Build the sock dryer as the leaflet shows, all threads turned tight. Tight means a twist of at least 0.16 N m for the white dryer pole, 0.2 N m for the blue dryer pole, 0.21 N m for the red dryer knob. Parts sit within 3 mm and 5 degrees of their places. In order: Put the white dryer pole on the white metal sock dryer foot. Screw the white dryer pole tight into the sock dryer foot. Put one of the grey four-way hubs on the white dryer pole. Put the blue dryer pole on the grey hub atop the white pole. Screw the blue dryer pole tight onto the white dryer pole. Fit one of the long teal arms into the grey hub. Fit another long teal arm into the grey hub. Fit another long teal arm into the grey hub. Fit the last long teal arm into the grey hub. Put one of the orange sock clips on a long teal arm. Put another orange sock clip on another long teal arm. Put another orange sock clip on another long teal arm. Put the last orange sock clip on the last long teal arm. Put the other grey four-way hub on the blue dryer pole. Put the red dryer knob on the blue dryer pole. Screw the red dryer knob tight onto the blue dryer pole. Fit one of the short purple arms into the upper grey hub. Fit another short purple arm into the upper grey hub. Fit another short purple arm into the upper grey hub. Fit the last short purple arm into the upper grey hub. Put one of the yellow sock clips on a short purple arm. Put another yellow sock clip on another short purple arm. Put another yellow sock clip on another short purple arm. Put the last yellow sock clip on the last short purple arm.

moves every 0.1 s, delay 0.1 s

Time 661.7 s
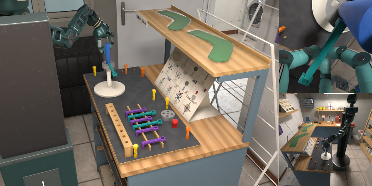C530 R450652624506600503405507470012t500482653i510506652m489506652e414607554

R500502500498500501500i497495498m502495498
R499505502498500502500i497495498m502495498
R499505502i497495498m501495498
R500504501i497495498m501495498
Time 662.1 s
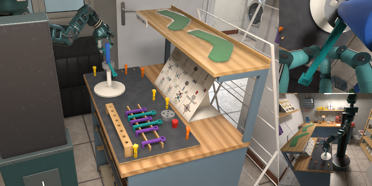C530 R450654624505600501405505470012t500482653i510506652m489506652e414605555

R500504500i497495498m501495498
R500504500i497495497m501495498
R499504499i497495498m501495499
R500504500i497495498m502495499
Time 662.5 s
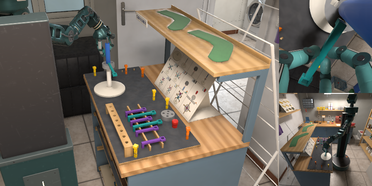C530 R450655624505600501405505470012t500482653i510506652m489506652e414605555

Ri497495498m502495499
Ri497495498m502495498
Ri497495498m502495498
Ri497495498m501495498
